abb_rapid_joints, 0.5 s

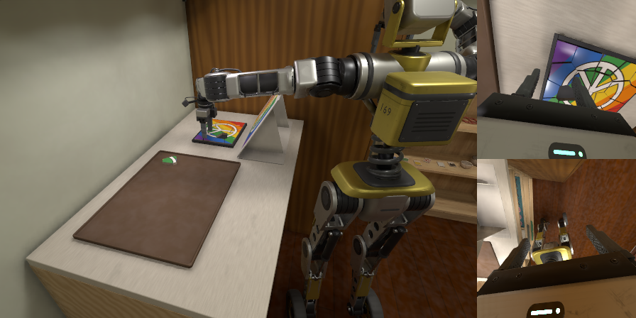R joints 110 34 -65 110 -60 116 -93, 321 -117 1258, 0 0 -100, 0 -100 0, 110. L joints 46 81 -61 73 -93 75 64, 374 578 915, 0 1 -100, 96 -30 -1, 63. Torso joints 484. Base. Camera -667 501 1441, 84 -5 -54, -6 -100 0
T_ROB_R: MoveAbsJ [109.5,33.6,-65.3,109.8,-59.7,115.7,-92.8], vmax, fine, tool0;
T_ROB_R: g_MoveTo 110.0;
T_ROB_L: MoveAbsJ [46.2,80.8,-60.6,73.3,-92.6,74.9,63.9], vmax, fine, tool0;
T_ROB_L: g_MoveTo 63.0;
Set_torso [484.3];
Set_base [0.0,0.0,0.0];

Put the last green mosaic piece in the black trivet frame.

T_ROB_R: MoveAbsJ [109.5,33.4,-65.3,109.7,-59.8,115.7,-92.8], vmax, fine, tool0;
T_ROB_L: MoveAbsJ [34.9,103.1,-71.7,86.2,-74.2,55.7,54.1], vmax, fine, tool0;
T_ROB_L: g_MoveTo 62.4;
Set_base [-0.2,0.0,0.0];
